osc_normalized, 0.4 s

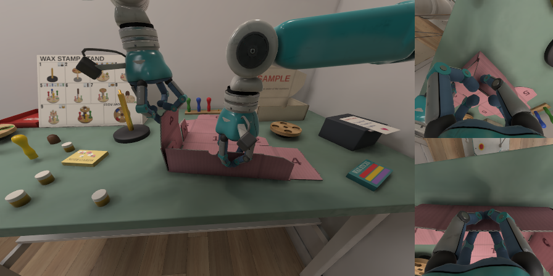R 411 -74 898, 1 2 -100, 78 62 2, 1, tips 0 -6 121, 7 0 123, 0 8 123, -7 0 122. L 458 84 988, -2 -7 -100, 13 99 -7, 6, tips 0 0 123, 19 0 91, 0 -20 91, -20 0 91. Base. Head -3 30. Camera 166 -5 1103, 86 -5 -50, -5 -100 0

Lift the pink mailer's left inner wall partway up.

[0.000, 0.000, 0.000, 0.000, 0.000, 0.000, 1.00, 0.000, 0.000, 0.000, 0.000, 0.000, 0.000, 0.000, 0.000, 0.000, 0.000, 0.000, 0.000, 0.080, 0.249, 0.033, 0.029, -0.002, 0.000, 0.92, 0.000, 0.000, 0.000, 0.000, 0.000, 0.000, 0.000, 0.000, 0.000, 0.000, 0.000, 0.000, 0.000, 0.000, 0.000, 0.000, 0.000]
